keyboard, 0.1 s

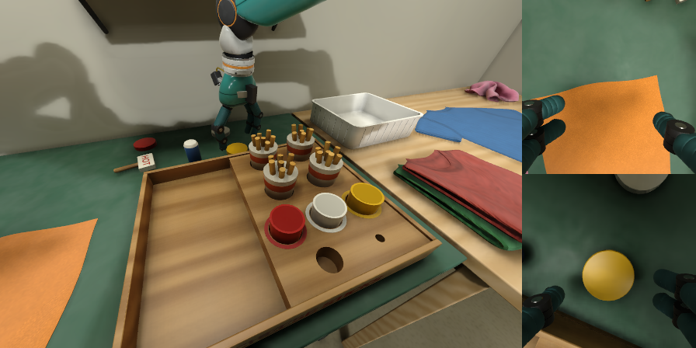R -58 223 410, -9 99 8, 65 0 76, 77, tips 0 -48 145, 12 46 147, -12 47 147. L -374 119 151, -2 99 17, 100 0 9, 77, tips 0 48 145, 12 -46 146, -12 -46 146. Base. Head -20 40. Camera 271, 0 64 76, 100 0 0

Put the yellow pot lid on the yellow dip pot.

R> a1 f3 x1 index 0 1 -1 middle 0 -1 0
